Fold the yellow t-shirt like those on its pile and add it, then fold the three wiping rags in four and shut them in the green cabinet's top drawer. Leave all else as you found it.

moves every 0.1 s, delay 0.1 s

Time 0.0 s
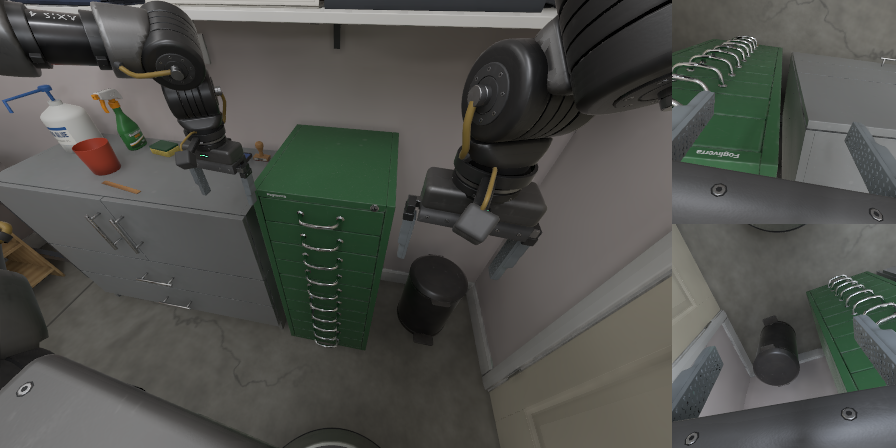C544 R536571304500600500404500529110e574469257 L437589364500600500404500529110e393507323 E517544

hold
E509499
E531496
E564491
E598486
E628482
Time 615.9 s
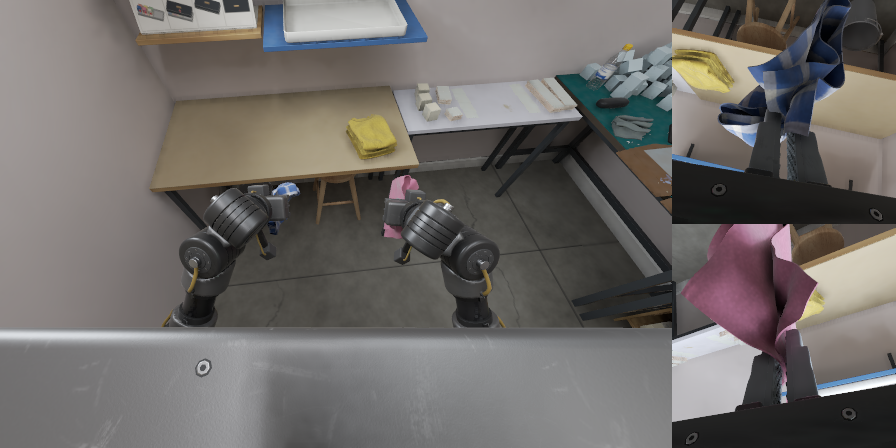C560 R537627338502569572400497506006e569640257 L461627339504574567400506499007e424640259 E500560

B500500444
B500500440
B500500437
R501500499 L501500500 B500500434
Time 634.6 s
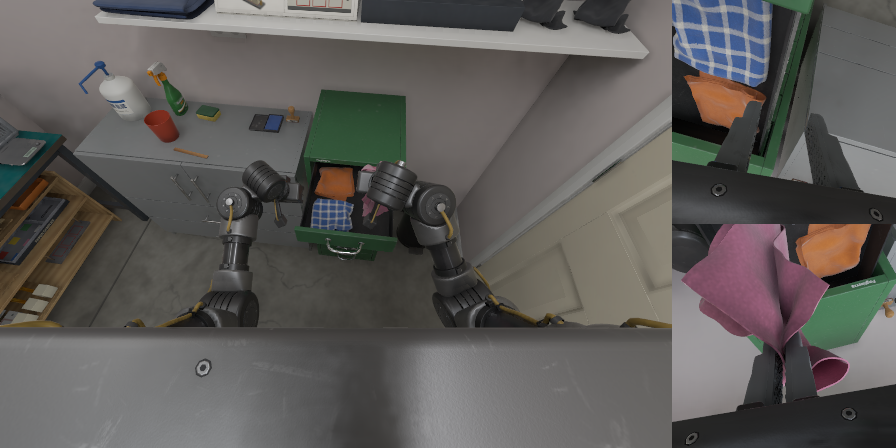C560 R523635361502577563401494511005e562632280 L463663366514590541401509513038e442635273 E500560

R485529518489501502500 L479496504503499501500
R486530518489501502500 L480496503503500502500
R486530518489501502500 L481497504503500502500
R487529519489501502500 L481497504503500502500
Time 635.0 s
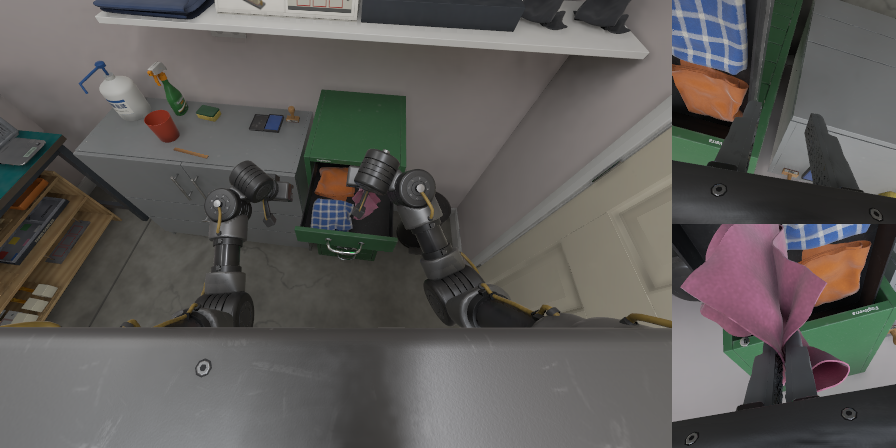C560 R518645367501585553401493512005e558630285 L456662367512589545401508512038e440635273 E500560

R488527518490501502500 L482497504503499501500
R491518511493500502500 L487498502502499501500
R496508505497500501500
hold
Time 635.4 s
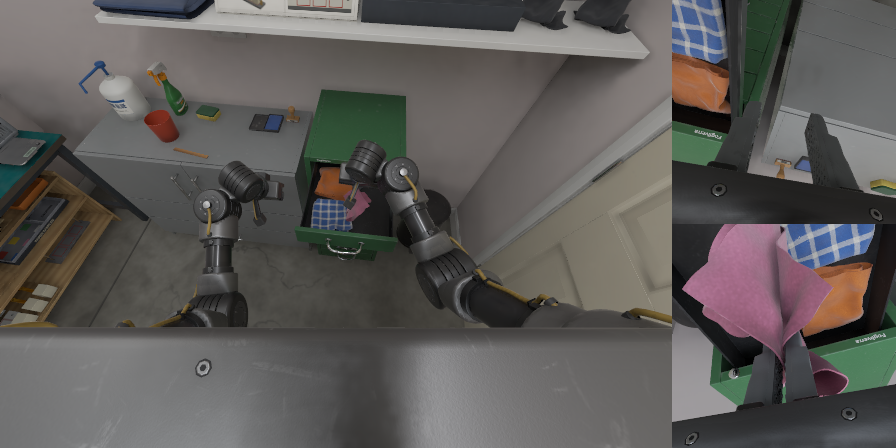C560 R513656373499591541401493514005e554625291 L449661368510587548401505512038e437636272 E500560

R501499499
L501499500
hold
L499500500
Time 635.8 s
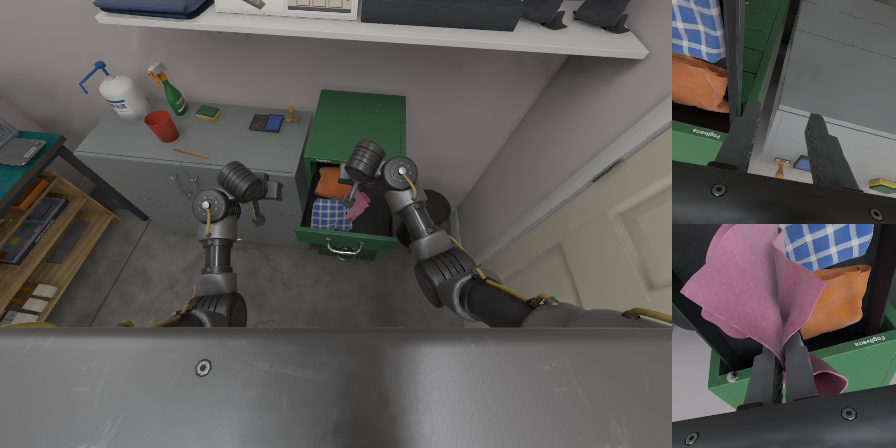C560 R513656374499591541401493514005e554625292 L449660368510587548401505511038e437636273 E500560

hold
hold
R500499500
hold
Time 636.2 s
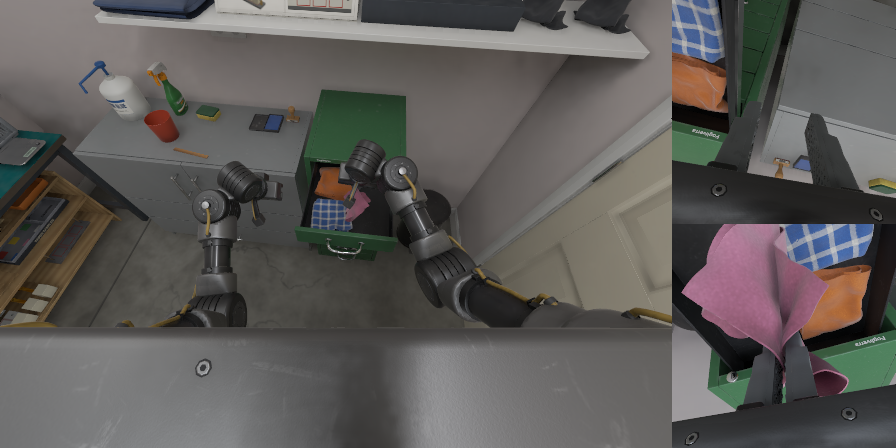C560 R513656374499591541401493514005e554625292 L449661368510587548401505511038e437636272 E500560

L501500501
hold
hold
hold
R498508500498499500500
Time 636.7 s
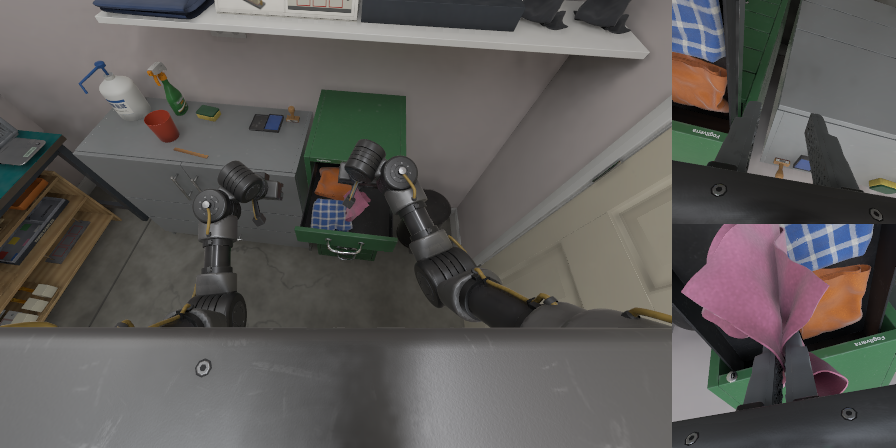C560 R513655374499591541401493514005e554625292 L449661368510587548401505511038e437636273 E500560

R494517501497498499500
R492523502496497499500
R491523503497497499500 L499500500
R495520502497497499500 L500500500
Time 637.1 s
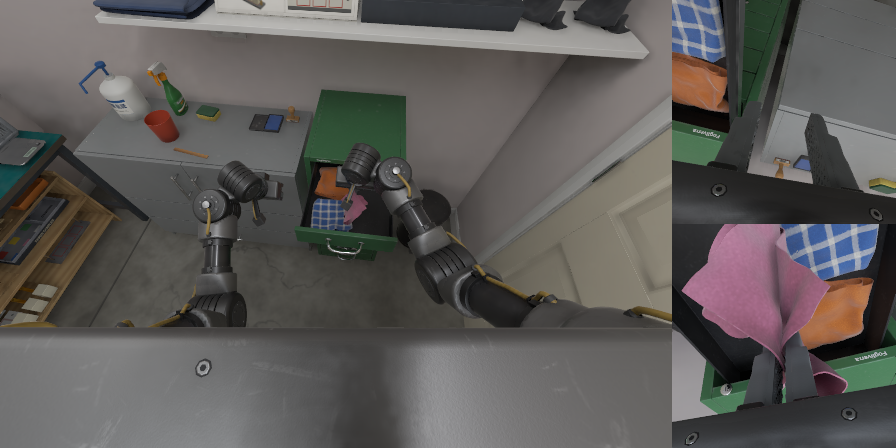C560 R511663374499593537401494511005e554624294 L449661368510587548401505511038e437636273 E500560

R498516501
R500514500498498500500
R500514500
R504514500
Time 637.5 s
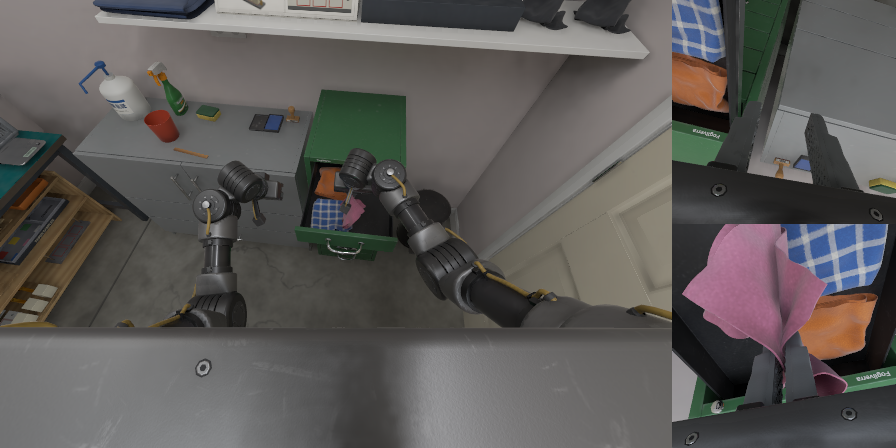C560 R510668375498594535400495508005e554623295 L449661368510587548401505511038e437636273 E500560

R508513499500501501500e510501500
R511513498500501502500
R511512498500501502500 L500499499
R512512498500501502500
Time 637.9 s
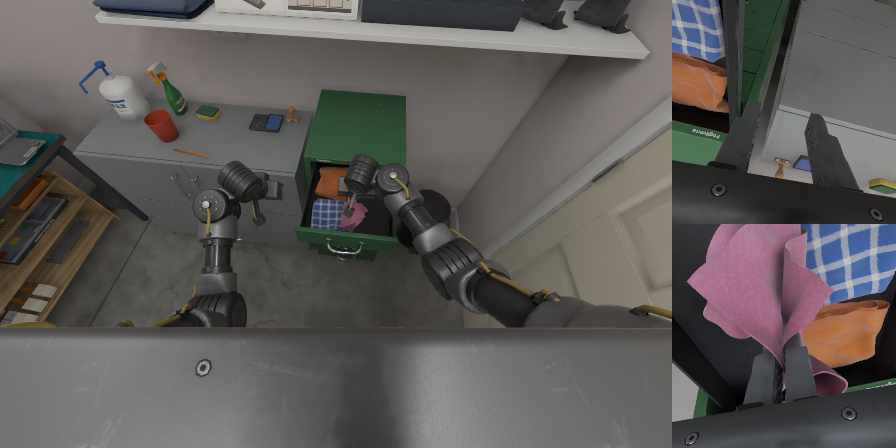C560 R513673374497594535401494509005e558623295 L449661368510587548401505511038e437636273 E500560

R512512499500501502500
R512513499500501502500
R512513499500501502500
R511513498500501502500
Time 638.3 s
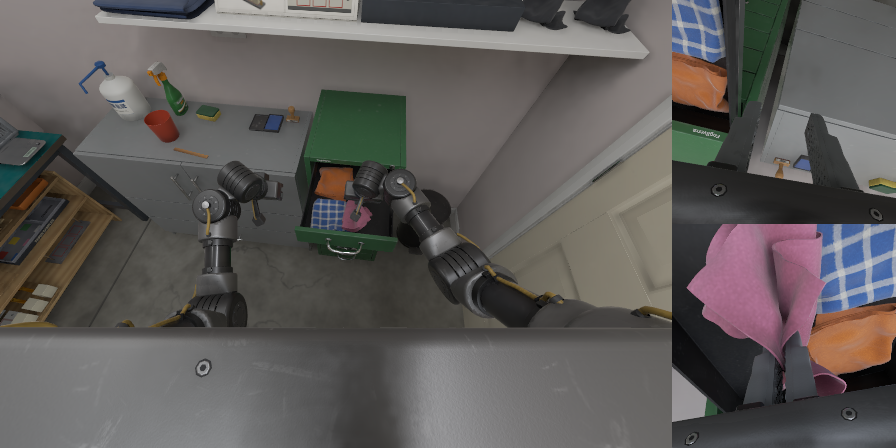C560 R517678374495594535401491510005e561625293 L449660368510587548401505511038e437636273 E500560

R511513498501501502500 L500500500
R513514498501501503500
R514516498
R515517499500501503500
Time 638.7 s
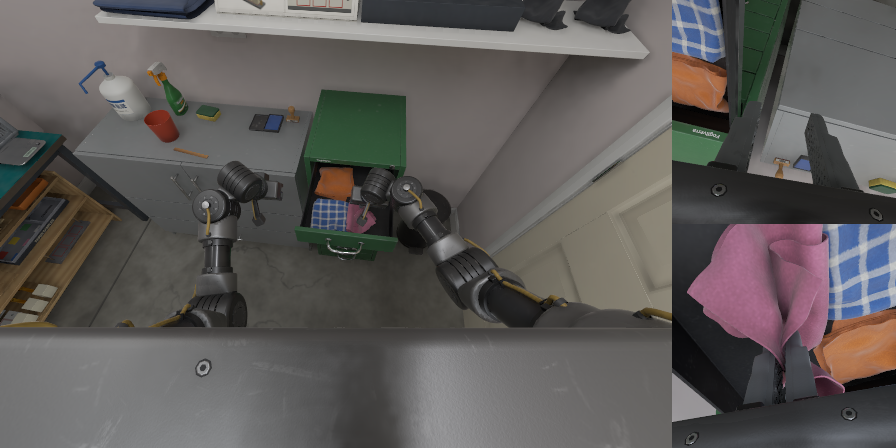C560 R522684373492593536401488511005e567626291 L449660368510587548401505511038e437636273 E500560

R514517499500501503500
R510512499
hold
hold
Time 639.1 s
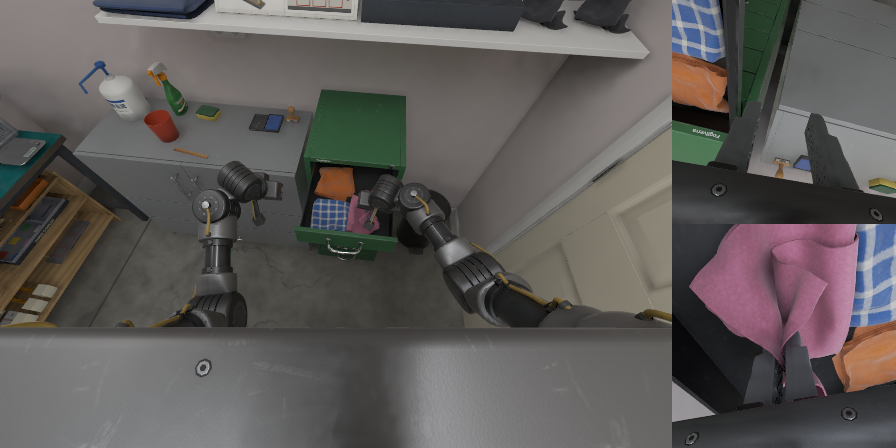C560 R526689373490593536402485511005e569627289 L449660368510587548401505511038e437636272 E500560

hold
L500500500
R501500500
R504503499500500501500
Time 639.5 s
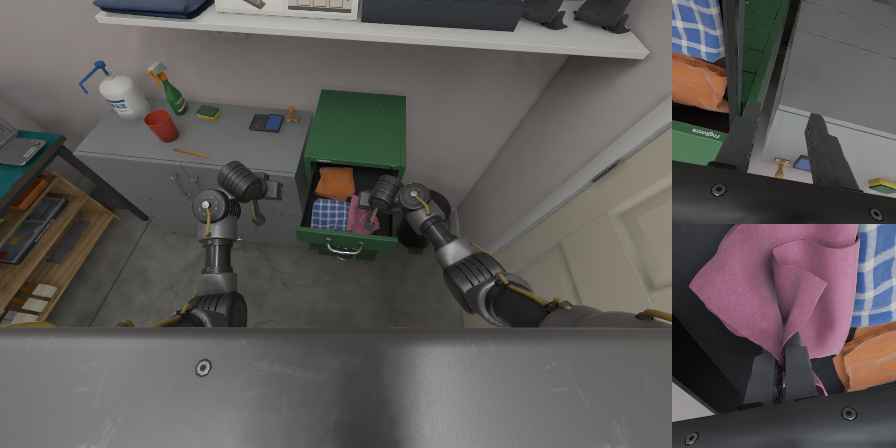C560 R526689373490593536402485511005e569627289 L449660368510587548401505511038e437636273 E500560

R508507499500500502500
R511510498500500503500
R511510499500499503500
R510509499
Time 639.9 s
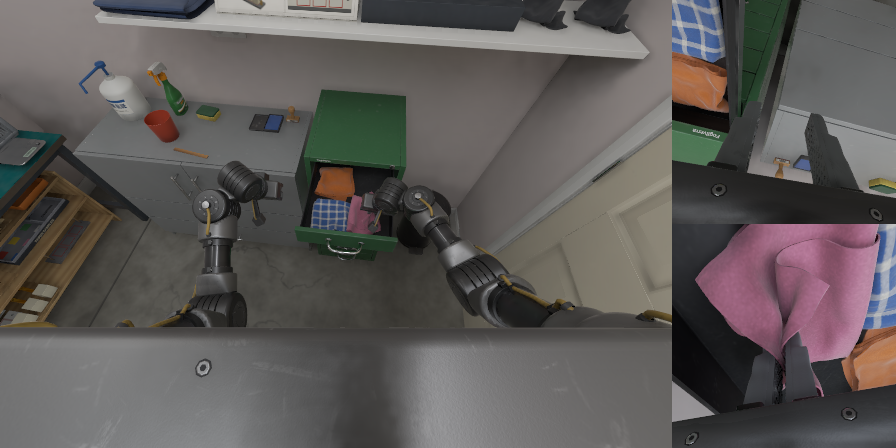C560 R529691373488593536402483511005e571628288 L449660368510587548401505511038e437636273 E500560

R508508499500500502500
R508508499
R508507499501500502500
hold
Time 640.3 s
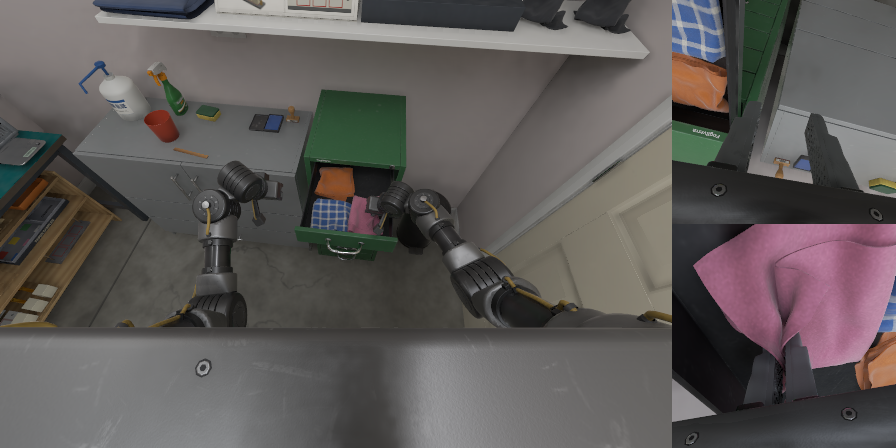C560 R533695373485592536402480510005e574628287 L449660368510587548401505511038e437636273 E500560

R503502499
hold
hold
hold
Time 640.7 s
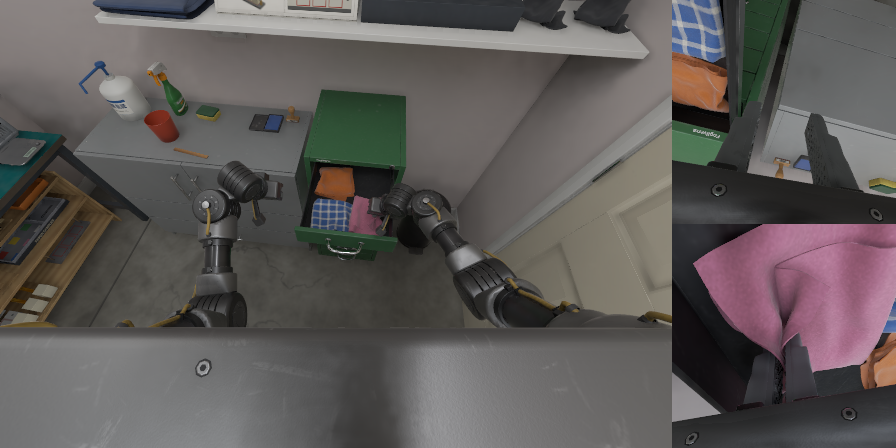C560 R533695372485592536403480510005e574628287 L449660368510587548401505511038e437636273 E500560

R500500500
R500500500499500499515
R502500500499501495500
R503500500499502491500
R504500499499502489500
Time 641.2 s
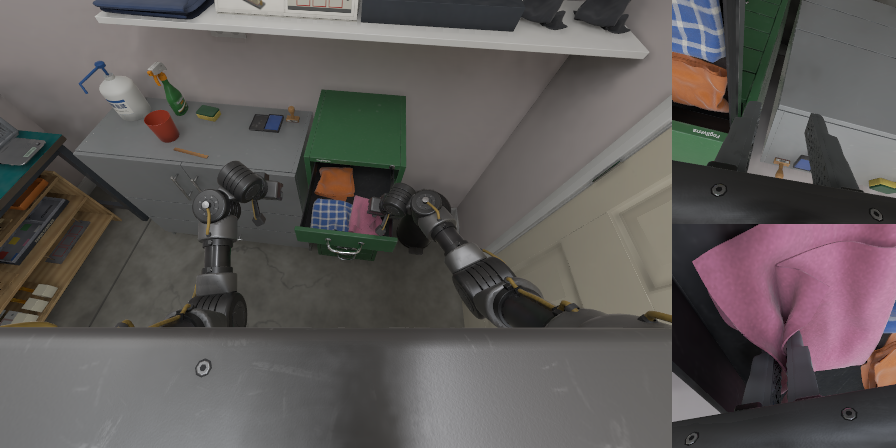C560 R534695372486592536402482510013e574628287 L449660368510587548401505511038e437636273 E500560

R504499499499502488500
R504498499499502488500
R504496500499502489500
R505496499498502490500
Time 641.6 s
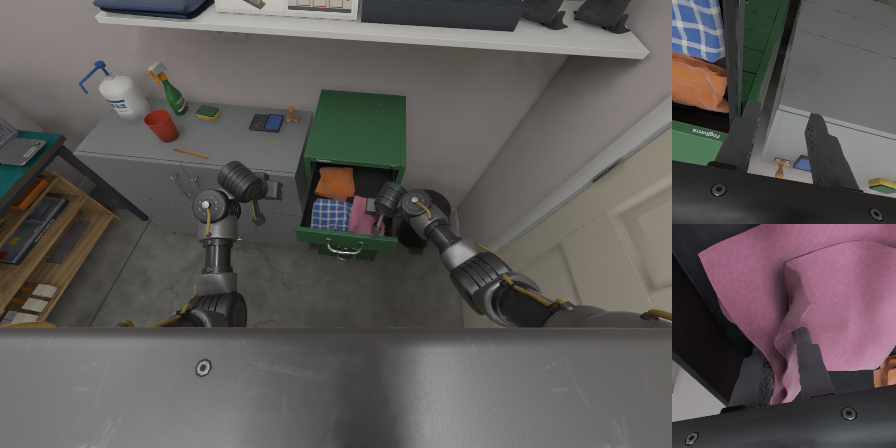C560 R535695372501594535401496513020e573627289 L449660368510587548401505511038e437636273 E500560

R505495500499502490500
R505493499499501492500
R504492499500501495500
R505491499499501497500
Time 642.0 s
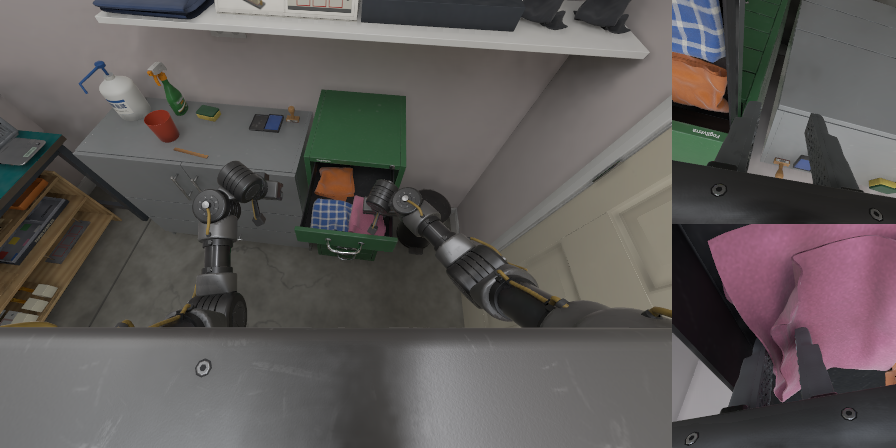C560 R537693372514593533402510515020e571625292 L449661368510587548401505511038e437636273 E500560

R504491500
R503487500
R501483499500499501500
R501480498501499502500
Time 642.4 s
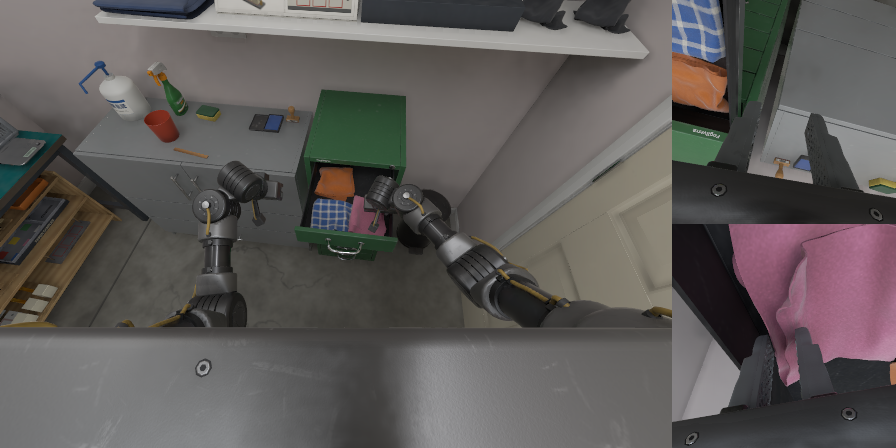C560 R538690372516593532402512516020e571625292 L449660368510587548401505511038e437636273 E500560

R500480497500499503500
R495479495499500505500
R491479493498500506500
R488479491497499507500
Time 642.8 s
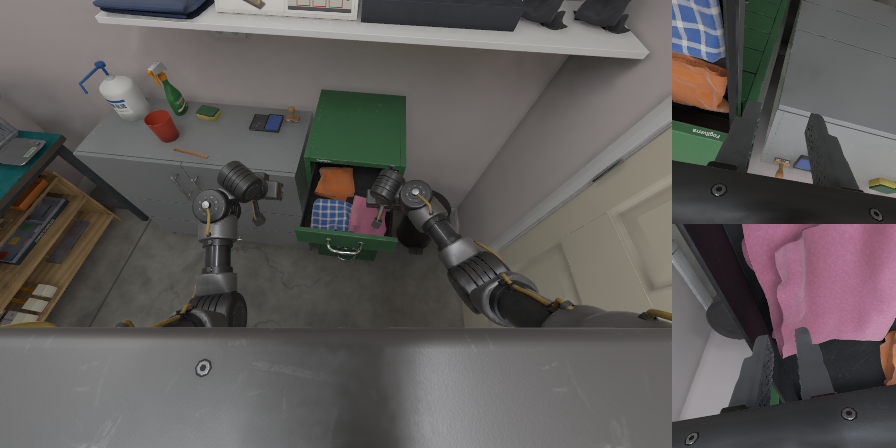C560 R538682371512594532401508515020e571627289 L449660368510587548401505511038e437636273 E500560

R489478491497499507500
R488478490497499507500
R490480491498499506500
R493487494498499504500
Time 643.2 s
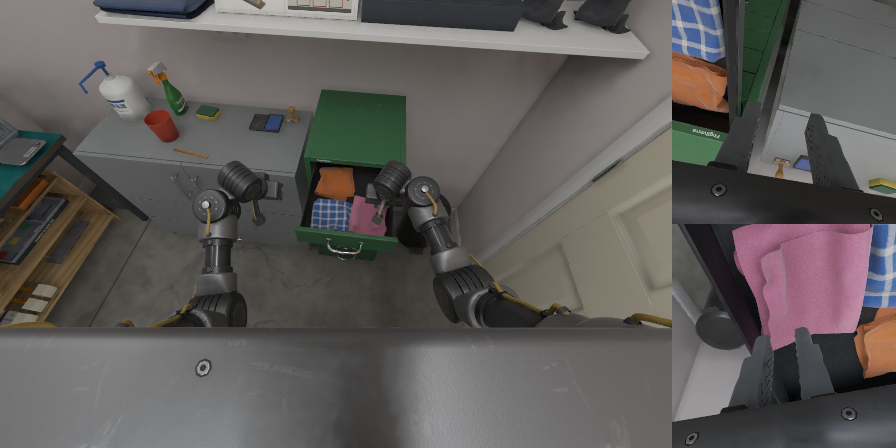C560 R533673367502596529401498513020e560631283 L449660368510587548401505511038e437636273 E500560

R497495497499500502500
hold
hold
R500499499501500500488 L500500499500500500532
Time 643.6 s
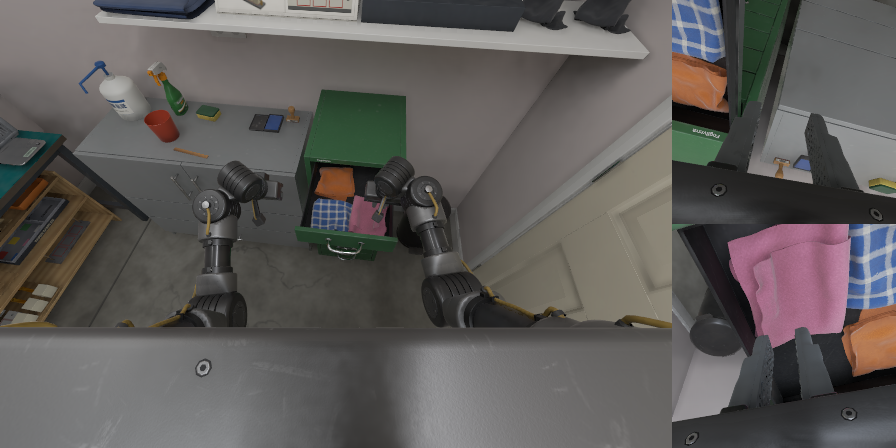C560 R532671366499596528401495513020e557631282 L449660368510587548401505511038e437636273 E500560

R493496494504499499500 L496498493502500500500
R487492487509497498500 L492497487504499500500e494505485
R482489481512497497500 L490496482505498500500e491507479
R482488479512497497500 L489495482505498501500e489507478
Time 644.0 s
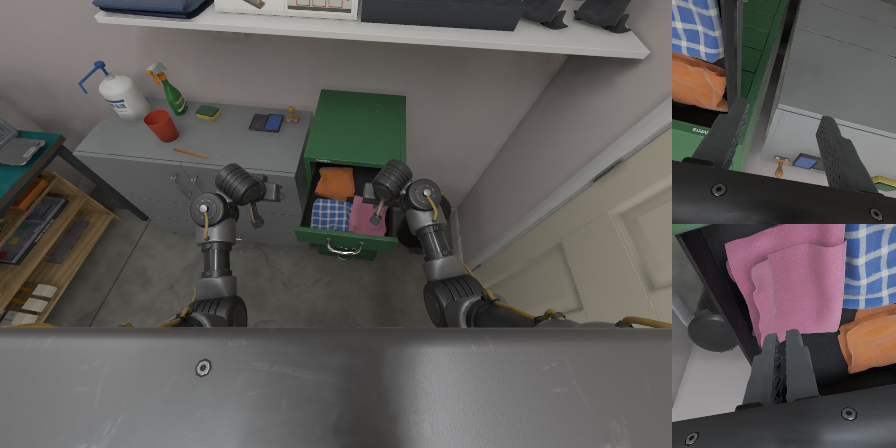C560 R530669364500595532401496512006e559633279 L448660366510586550401505511065e437637269 E500560

R481488480512497497500 L490496482505498501500e490508476
R481489481512496497500 L490496483506498500500e489508476
R482490481512496497500 L490496483506498500500e486507476
R482490480511496497500 L490496483506498500500e482505475
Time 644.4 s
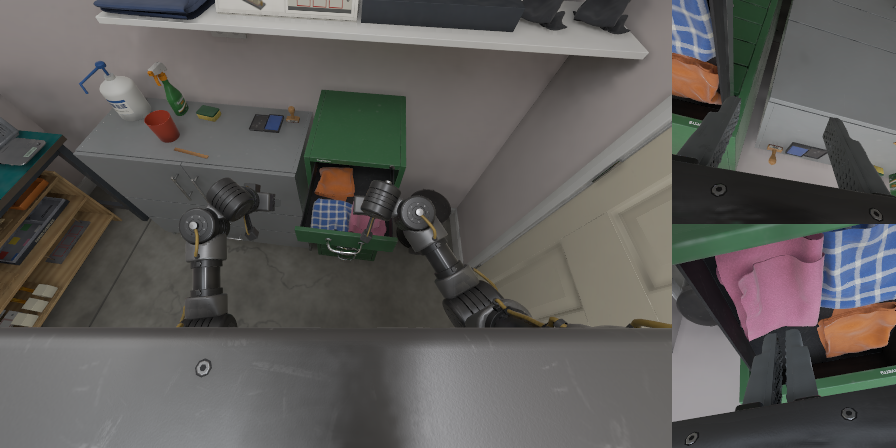C560 R523665356502588547400499507006e571634277 L444658360508583556400504509070e433640261 E500560

R480490478510495498500 L489496481506498500500e473503472
R477491477509494498500 L487495479506498500500e462502469
R476493476509494497500 L485494477507497501500e449497467
R475493476509494497500 L486494477507497501500e439492467
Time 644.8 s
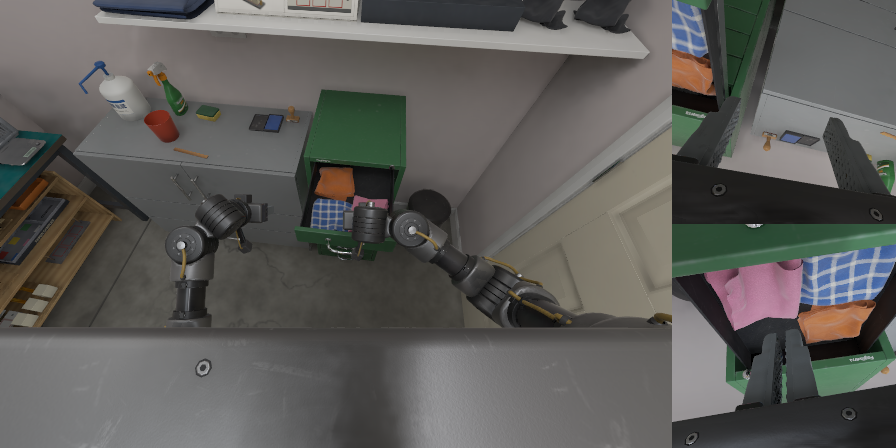C560 R514661347502580560400502500006e583626287 L439656352506577563400503506070e419641248 E500560

R475493476509494497500e495481530 L487495477507498500500
R477493478508494497500e489485524 L487495478507498500500e442483472
R485496485505496498500e490491515 L491497485e461487482
R493498493e495497506
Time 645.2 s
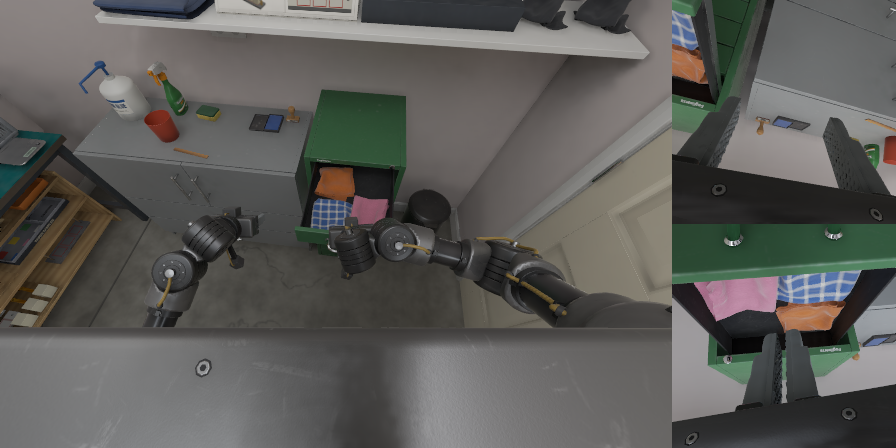C560 R507659339500573568400506494006e582621296 L435655344503572569400502503070e403637239 E500560

Re499500500
L501500501
hold
R499502500e499502500 L499502499
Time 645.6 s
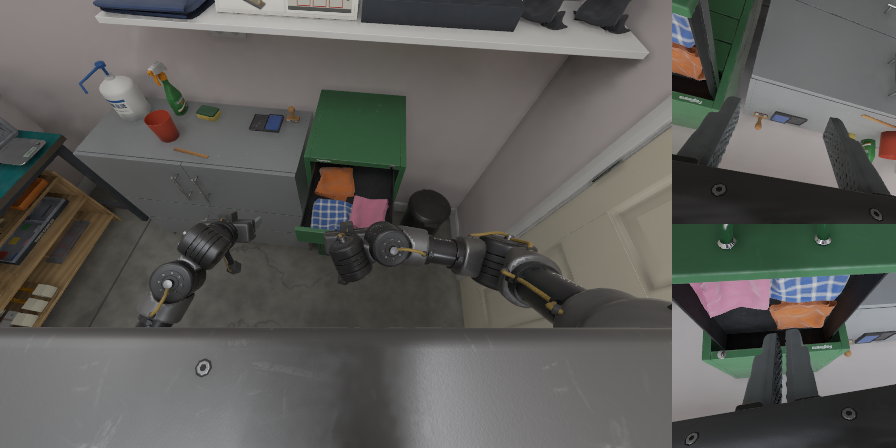C560 R505658337500572570401507492006e580620297 L434654342503571570400501502070e397636237 E500560

R499507500e499508500 L499507499e499507499
R499516500e500516500 L499516499e499515499
R501524501e500521502 L501524500e499522498
R501529501e500521504 L501529501e500524498
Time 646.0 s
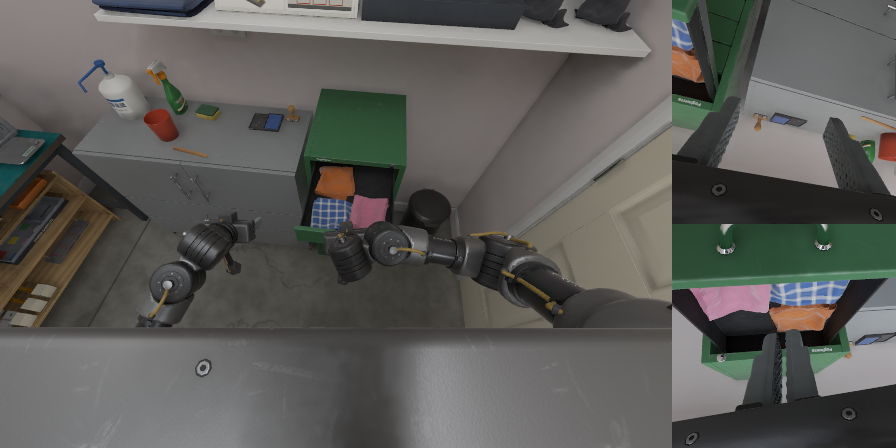C560 R505659337500572570401507492006e581621298 L434655342503571570400501502070e397637237 E500560

R501528501e500520504 L501529501e500524498
R500525499e500522502 L500525500e500523499
R500522499e500524499 L500522500e500523500
R500522499e500524499 L500522500e500523500
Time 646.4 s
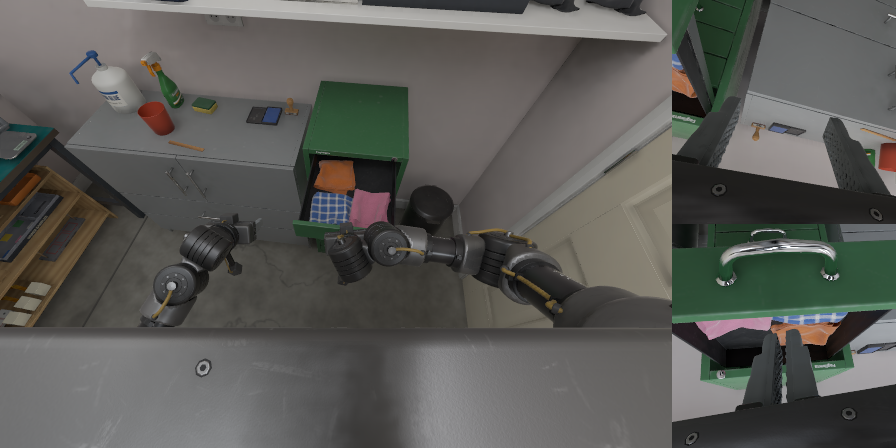C560 R505660337500572570401507492006e580619298 L434656342503571570400501502070e397635237 E500560

R500521500e500524499 L500521500e500523500
R500523500e500523500 L500523500e500523499
R500520500e500525498 L500520500e500523500
R500513500e500524496 L500514500e500521502
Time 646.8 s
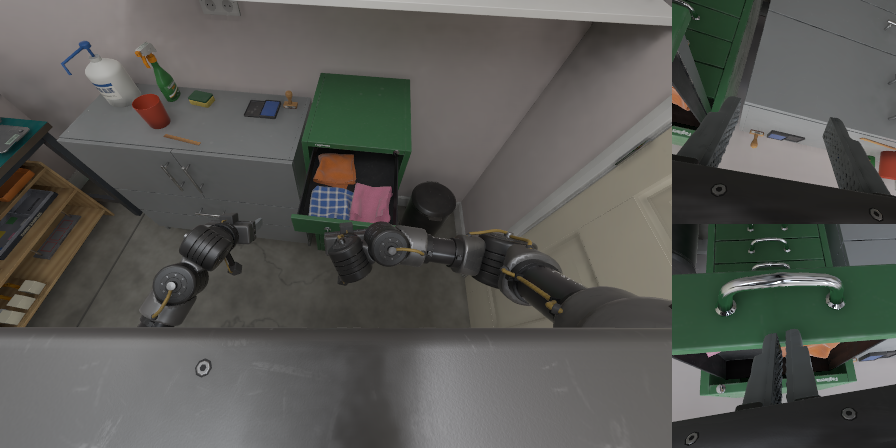C560 R505660337500572570401507492006e580619298 L434656342503571571400501502070e397635237 E500560

Re500516496
hold
hold
hold
